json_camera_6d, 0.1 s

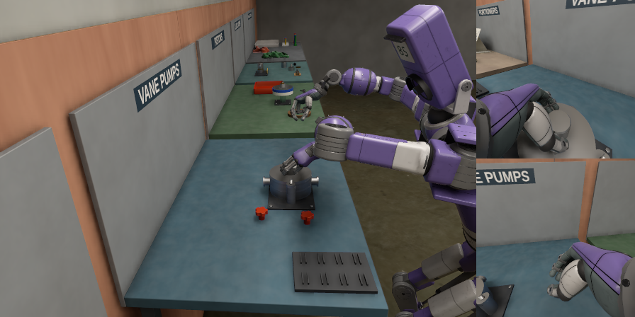R 267 -179 1560, -23 97 -11, -88 -15 46, 14, tips 15 32 124, 23 61 125, 7 61 125, -10 41 66. L 194 34 1322, -37 55 75, 74 -31 60, 57, tips 15 -11 124, 24 -83 125, 6 -82 125, -10 -40 66. Base. Camera 698, -6 -91 -42
{"right": {"position": [0.267, -0.179, 1.560], "rotation": [-0.425, -0.199, -0.883, -0.876, -0.155, 0.457], "gripper": 0.014, "thumb": [0.015, 0.032, 0.124], "index": [0.023, 0.061, 0.125], "middle": [0.007, 0.061, 0.125], "ring": [-0.010, 0.041, 0.066]}, "left": {"position": [0.194, 0.034, 1.322], "rotation": [-0.564, -0.772, 0.292, 0.738, -0.313, 0.597], "gripper": 0.057, "thumb": [0.015, -0.011, 0.124], "index": [0.024, -0.083, 0.125], "middle": [0.006, -0.082, 0.125], "ring": [-0.010, -0.040, 0.066]}, "base": [0.000, 0.000, 0.000]}

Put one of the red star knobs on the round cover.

{"right": {"position": [0.267, -0.179, 1.560], "rotation": [-0.425, -0.200, -0.883, -0.876, -0.155, 0.457], "gripper": 0.014, "thumb": [0.015, 0.032, 0.124], "index": [0.023, 0.061, 0.125], "middle": [0.007, 0.062, 0.125], "ring": [-0.010, 0.041, 0.065]}, "left": {"position": [0.193, 0.028, 1.320], "rotation": [-0.564, -0.771, 0.296, 0.739, -0.311, 0.598], "gripper": 0.056, "thumb": [0.015, -0.012, 0.124], "index": [0.024, -0.083, 0.125], "middle": [0.006, -0.082, 0.125], "ring": [-0.010, -0.040, 0.066]}, "base": [0.000, 0.000, 0.000]}
